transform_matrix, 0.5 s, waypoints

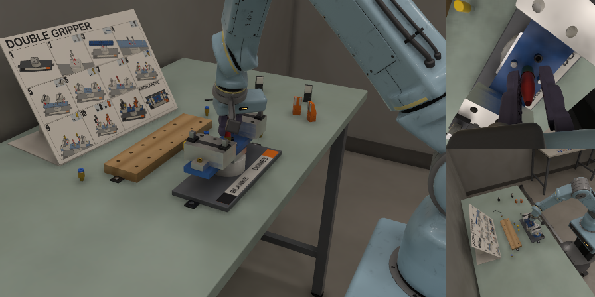R 537 -204 106, 20 -19 -96, -70 -72 0, 19. Base. Camera 94 651 549, 41 -79 -45, -88 -47 2
matrix: 0.688 -0.698 0.196 0.537 -0.671 -0.716 -0.193 -0.204 0.275 0.001 -0.962 0.106; gripper: 0.019
base: 0.000 0.000 0.000

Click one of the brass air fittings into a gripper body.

matrix: 0.696 -0.691 0.195 0.538 -0.667 -0.722 -0.184 -0.207 0.268 -0.002 -0.963 0.164
